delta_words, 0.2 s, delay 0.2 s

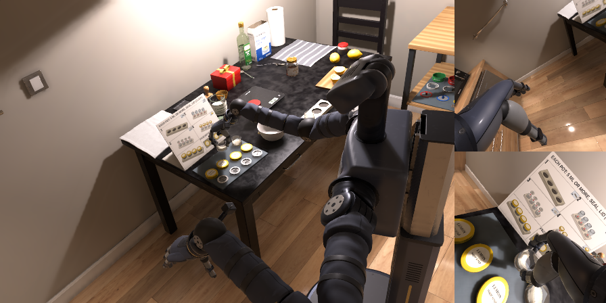R -191 1069 1433, 0 100 0, -93 0 36, 41, tips 15 19 124, 24 75 125, 6 75 125, -10 40 59, -21 40 54. L -217 846 621, 0 100 0, 85 0 -53, 96, tips 15 12 123, 21 -106 124, 4 -106 125, -13 -107 122, -28 -104 102. Base. Camera 1875, -9 61 78, 99 15 0

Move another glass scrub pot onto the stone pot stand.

R right 62 up 48 away 30 cw 3 close 15t501517497i499491498m500492498r499501497l500502497 L right 0 B500500500
